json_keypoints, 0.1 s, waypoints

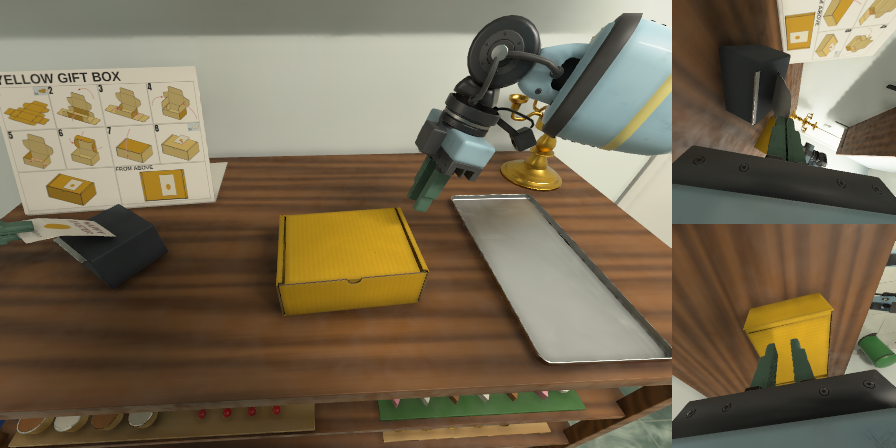R 569 -196 155, 1 30 -95, -100 3 0, 20. L 601 402 136, 51 -78 -35, 28 -24 93, 0. Base. Head -8 41. Camera 219 -12 429, 74 -11 -66, -14 -99 0
{"right": {"points": [568.0, -232.2, 269.3, 589.0, -196.6, 154.9, 549.1, -195.4, 154.9]}, "left": {"points": [539.2, 495.5, 178.9, 603.7, 399.4, 145.7, 598.1, 404.2, 126.9]}, "base": [0.0, 0.0, 0.000], "head": [-0.145, 0.722]}

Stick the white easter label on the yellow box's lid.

{"right": {"points": [568.6, -233.1, 269.5, 589.7, -197.5, 155.1, 549.7, -196.3, 155.1]}, "left": {"points": [537.0, 475.4, 208.7, 601.3, 379.2, 175.5, 595.7, 383.9, 156.9]}, "base": [-0.7, -0.3, 0.000], "head": [-0.148, 0.724]}
